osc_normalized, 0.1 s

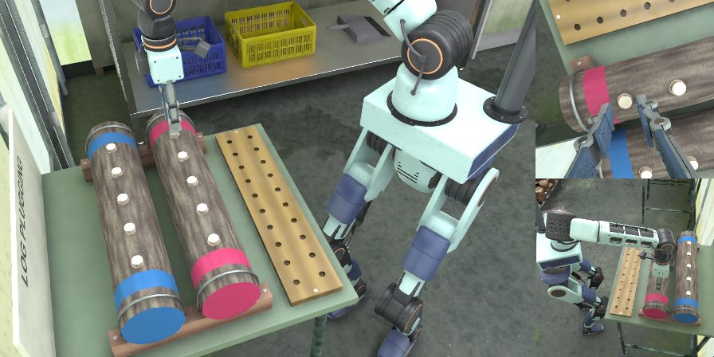R 431 -366 183, 0 -1 -100, 40 92 0, 32. Base. Camera 893 420 887, -49 -51 -71, -72 69 0

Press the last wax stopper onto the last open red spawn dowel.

[-0.037, 0.014, 0.117, 0.000, 0.000, 0.000, 0.53, 0.000, 0.000, 0.000]
